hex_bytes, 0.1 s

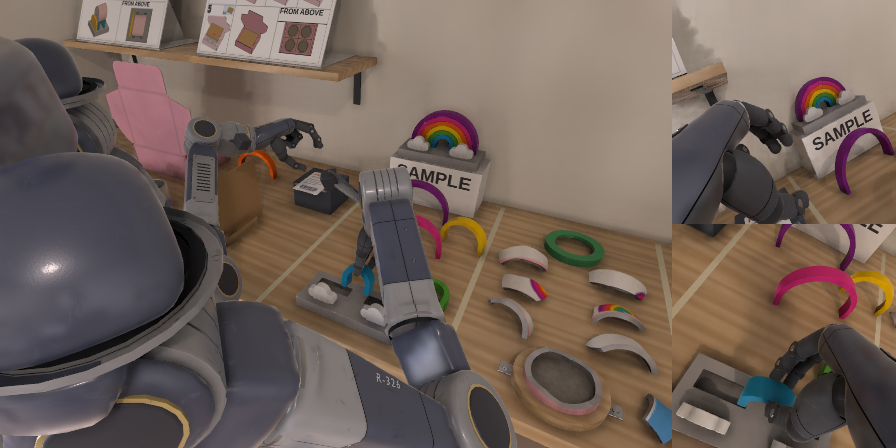R 48 479 590, -31 95 -1, 51 18 84, 18, tips 15 28 124, 24 61 125, 6 62 125, -10 43 56, -22 42 51. L -65 364 850, 66 73 19, -53 63 -56, 48, tips 15 -15 124, 24 -78 125, 6 -79 125, -10 -40 66, -21 -39 59. Base. Camera 576, 0 55 84, 100 1 0

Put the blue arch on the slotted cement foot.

7FD7FE80E800800800F718008008008008008008008008008008008008008008008008008008008008007EE800800800800800800800800800800800800800800800800800800
